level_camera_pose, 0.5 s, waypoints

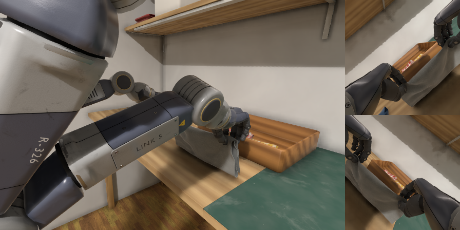R 146 196 464, 26 90 34, 56 -43 71, 1, tips 16 41 122, 21 57 124, 4 58 125, -13 54 122, -27 57 109. L 27 196 618, 39 90 17, -83 43 -37, 0, tips 16 -42 122, 21 -57 125, 4 -56 124, -13 -53 121, -28 -55 109. Base. Camera 1070, 0 27 96, 100 -1 0
R537549366526590534556457571001t500500500i500500500m500500500r500500500l500500500 L507549405539590517417543463000t500500500i500500500m500500500r500500500l500500500 B500500500

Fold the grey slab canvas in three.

R543538369535584543553445565000t500505498i500497499m500498499 L513538408551583521423555468000t501494498i500504498m500502499
